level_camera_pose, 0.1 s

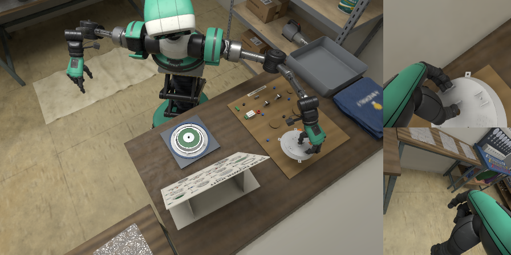R -540 857 751, 0 100 0, -17 0 -99, 55, tips 15 -1 125, 15 94 125, 6 43 74, -10 40 66, -22 39 60. L 481 955 442, 0 100 0, -52 0 86, 32, tips 15 -22 124, 23 -69 125, 6 -70 125, -10 -42 57, -21 -40 52. Base. Camera 1870, -3 87 50, 100 3 0
R365714438500600500483500401055t500500500i500500500m500500500r500500500l500500500 L620739360500600500448500586032t500500500i500500500m500500500r500500500l500500500 B500500500

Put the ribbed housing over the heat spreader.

R365714438500600500483500401054i500500501 L620738360500600500448500586017t501483496i499509498m499509497l501500500
